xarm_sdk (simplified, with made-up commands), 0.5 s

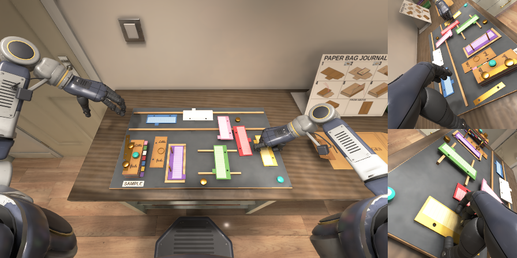R 412 -299 896, 0 1 -100, -1 100 1, 30, tips 15 16 108, 16 78 108, 6 44 70, -10 40 62, -21 40 56. L 472 312 1066, 0 0 -100, -9 100 0, 96, tips 15 12 123, 21 -106 124, 4 -106 125, -13 -107 122, -28 -104 102. Base. Head 0 54. Camera 106 0 1479, 58 0 -81, 0 -100 0
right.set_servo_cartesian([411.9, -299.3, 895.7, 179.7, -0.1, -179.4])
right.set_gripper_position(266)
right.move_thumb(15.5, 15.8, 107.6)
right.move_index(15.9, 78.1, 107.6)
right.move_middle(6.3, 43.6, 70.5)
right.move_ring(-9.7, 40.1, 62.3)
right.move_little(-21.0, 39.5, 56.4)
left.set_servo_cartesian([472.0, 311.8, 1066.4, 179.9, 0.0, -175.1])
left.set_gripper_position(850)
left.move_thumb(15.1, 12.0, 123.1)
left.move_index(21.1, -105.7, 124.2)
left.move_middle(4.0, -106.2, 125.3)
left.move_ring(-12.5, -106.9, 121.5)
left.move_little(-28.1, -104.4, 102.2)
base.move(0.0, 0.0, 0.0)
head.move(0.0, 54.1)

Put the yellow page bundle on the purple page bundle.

right.set_servo_cartesian([416.1, -276.4, 934.0, 179.7, -0.1, -177.1])
right.set_gripper_position(135)
right.move_thumb(16.6, 21.7, 106.8)
right.move_index(16.9, 72.4, 106.6)
right.move_middle(6.3, 43.6, 65.0)
right.move_ring(-9.7, 41.4, 59.3)
right.move_little(-21.3, 40.5, 52.9)
left.set_servo_cartesian([471.7, 311.4, 1066.5, 179.9, -0.1, -175.1])
base.move(0.1, 0.0, 0.0)
